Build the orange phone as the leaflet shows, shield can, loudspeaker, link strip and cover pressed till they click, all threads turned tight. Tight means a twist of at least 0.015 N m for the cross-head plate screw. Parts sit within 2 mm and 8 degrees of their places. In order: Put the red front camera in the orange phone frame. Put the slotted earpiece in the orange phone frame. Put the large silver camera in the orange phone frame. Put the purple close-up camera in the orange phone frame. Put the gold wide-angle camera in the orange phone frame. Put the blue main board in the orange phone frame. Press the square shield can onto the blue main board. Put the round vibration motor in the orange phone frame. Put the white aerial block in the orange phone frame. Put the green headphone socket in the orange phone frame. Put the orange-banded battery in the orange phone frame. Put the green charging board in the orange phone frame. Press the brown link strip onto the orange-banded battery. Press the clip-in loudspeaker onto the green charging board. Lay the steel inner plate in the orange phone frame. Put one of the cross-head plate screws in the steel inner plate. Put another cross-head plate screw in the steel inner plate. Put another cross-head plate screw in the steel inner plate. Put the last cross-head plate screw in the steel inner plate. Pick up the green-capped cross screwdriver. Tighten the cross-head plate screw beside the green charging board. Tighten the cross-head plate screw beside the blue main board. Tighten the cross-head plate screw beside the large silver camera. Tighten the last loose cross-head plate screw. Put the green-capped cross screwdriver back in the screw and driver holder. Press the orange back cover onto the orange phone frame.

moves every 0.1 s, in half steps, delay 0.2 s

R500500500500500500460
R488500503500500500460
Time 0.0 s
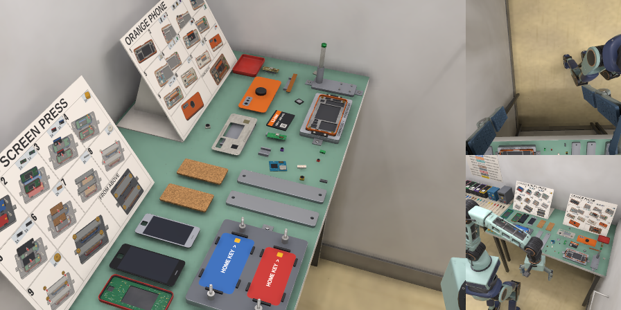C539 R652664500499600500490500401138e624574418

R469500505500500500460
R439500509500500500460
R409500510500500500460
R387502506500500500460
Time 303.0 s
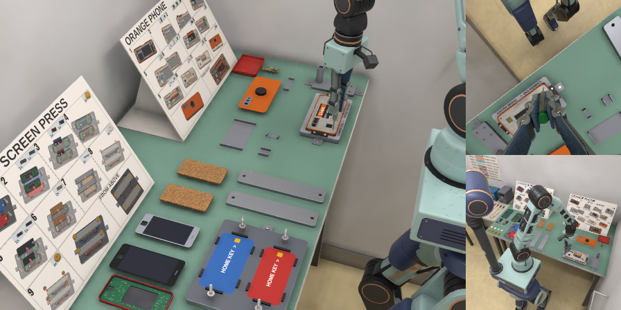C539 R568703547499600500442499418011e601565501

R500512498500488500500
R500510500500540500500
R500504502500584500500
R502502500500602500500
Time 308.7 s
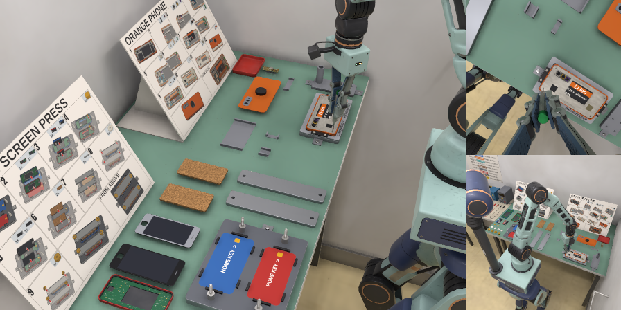C539 R569705547499600500464500593011e589567495

R500498500500560500500
R500492500500516500500
R500492500500458500500
R500496502502416500500
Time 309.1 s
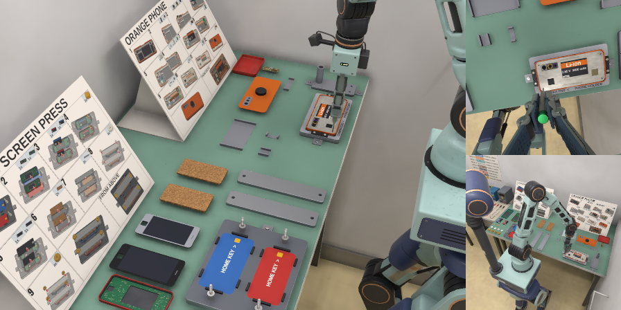C539 R569705547499600500528501596011e585567492

R500498502502398500500
R500498500500396498500
R500500500500396498500
R498500500500396500500
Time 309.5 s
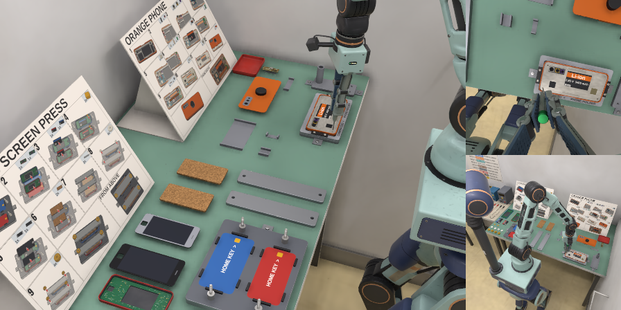C539 R569704547499600500477499597011e589566493

R500498500500396500500
R500498500500398500500
R500500500500396500500
R498500502500396500500
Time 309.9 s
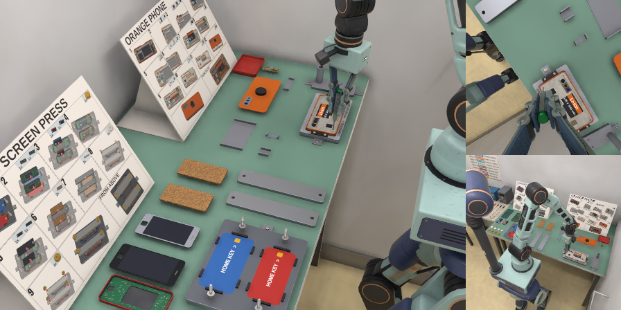C539 R569704547499600500420499560011e593565496

R498500500500396500500
R500498500500396500500
R500498500500396500500
R500500500500396500500
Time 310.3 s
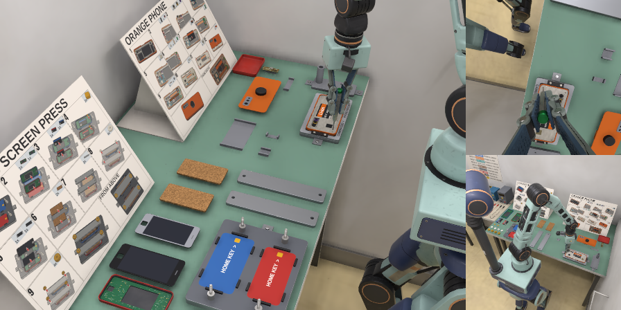C539 R568704547499600500403499475011e596565498

R498500500500394500500
R498500500500402500500
R500506500500442500500
R502512500500488500500
